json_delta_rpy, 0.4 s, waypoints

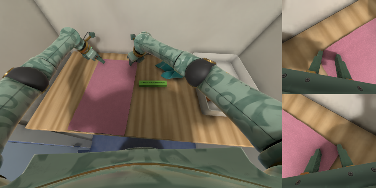R 679 30 18, 36 28 -89, 63 -78 1, 42. L 707 246 18, 28 -36 -89, -78 -62 1, 33. Base. Camera 161 -2 486, 50 -2 -86, -3 -100 0

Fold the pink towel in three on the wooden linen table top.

{"right": {"position": {"x": -2.2, "y": 2.8, "z": -2.6}, "grip": 0.27}, "left": {"position": {"x": -4.0, "y": -1.8, "z": -4.6}, "rotation": {"roll": 0.5, "pitch": 0.0, "yaw": 0.0}, "grip": 0.26}, "base": {"forward": -0.1, "left": 0.0, "turn_left": 0.0}}
